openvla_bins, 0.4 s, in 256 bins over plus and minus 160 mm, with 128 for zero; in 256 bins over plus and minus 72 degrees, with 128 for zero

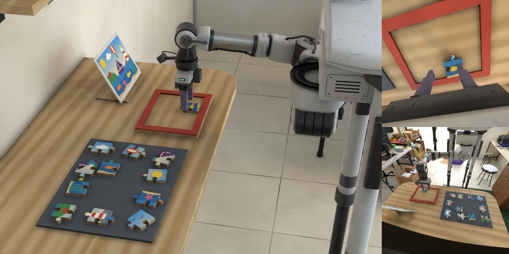R -12 -81 1917, 1 84 54, 23 -53 82, 55. Base. Camera 1030, -2 -84 -54

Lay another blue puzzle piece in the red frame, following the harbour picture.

79 162 70 127 137 133 138 128 128 128
